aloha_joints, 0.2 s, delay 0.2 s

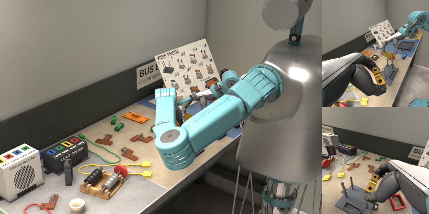R joints 15 13 -31 117 17 -72 48, 432 -24 152, 0 52 -85, 100 1 0, 54, tips 15 11 125, 24 81 125, 6 81 126. L joints 32 67 -40 130 76 -53 29, 355 170 227, -22 -38 -90, -87 50 0, 54, tips 15 -12 124, 24 -81 126, 7 -82 126. Torso joints 431. Base. Camera -477 1339 1002, 56 -70 -44, -78 -62 1
[0.561, 1.173, -0.701, 2.275, 1.329, -0.919, 0.514, 0.56, 0.015, -0.012, 0.124, 0.024, -0.081, 0.126, 0.007, -0.082, 0.126, 0.254, 0.220, -0.533, 2.046, 0.294, -1.265, 0.844, 0.56, 0.015, 0.011, 0.125, 0.024, 0.081, 0.125, 0.006, 0.081, 0.126, 0.431, 0.000, 0.000, 0.000]

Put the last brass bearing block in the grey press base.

[0.563, 1.174, -0.699, 2.277, 1.332, -0.920, 0.515, 0.41, 0.018, -0.040, 0.119, 0.023, -0.067, 0.124, 0.006, -0.069, 0.123, 0.243, 0.224, -0.537, 2.028, 0.290, -1.235, 0.839, 0.41, 0.018, 0.039, 0.120, 0.023, 0.066, 0.123, 0.006, 0.068, 0.122, 0.431, 0.000, 0.000, 0.000]
